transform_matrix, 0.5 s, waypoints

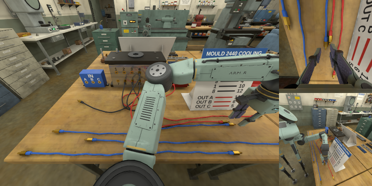R 351 -499 53, -2 -7 -100, 98 -22 0, 26. Base. Head -14 41. Camera 238 -21 405, 73 -19 -66, -25 -97 0
matrix: 0.220 0.975 -0.016 0.351 0.973 -0.220 -0.067 -0.499 -0.069 -0.001 -0.998 0.053; gripper: 0.026
base: 0.000 0.000 0.000
head: -0.251 0.721

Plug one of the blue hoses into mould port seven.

matrix: 0.236 0.972 -0.002 0.347 0.972 -0.236 -0.003 -0.514 -0.004 -0.001 -1.000 0.020
head: -0.252 0.718
